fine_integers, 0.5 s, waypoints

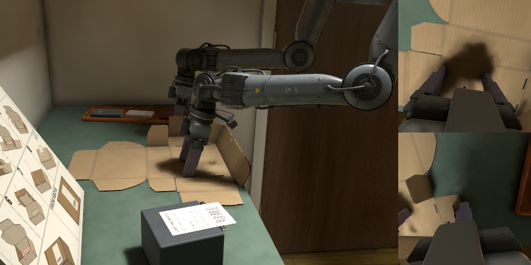R 524 -210 841, 21 18 -96, 1 -98 -18, 0. L 517 51 818, 27 0 -96, 0 -100 0, 90. Base. Camera 624 1017 1242, -13 -93 -33, -99 13 2
52416,-20989,84071,-29432,194,-3090,0,51684,5111,81785,31130,-16,4215,9016,0,0,0

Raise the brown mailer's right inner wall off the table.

52117,-20249,81744,-29515,185,-3109,41,51026,5144,80495,31129,-41,4088,9016,21,13,1
